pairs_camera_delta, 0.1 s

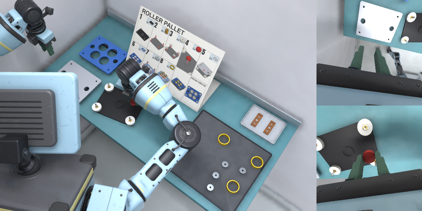R -103 -20 1325, 2 50 87, 88 40 -24, 28. L -436 -220 1263, 1 49 87, 79 52 -31, 27. Base. Camera 1231, -2 -50 -87

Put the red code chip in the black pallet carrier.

R: position x=-45 y=-14 z=+14 rotation rx=+0.3 ry=-0.1 rz=+0.0 grip=-27 | L: position x=+0 y=+0 z=+0 | base forward=+0 left=+0 turn_left=+0.0
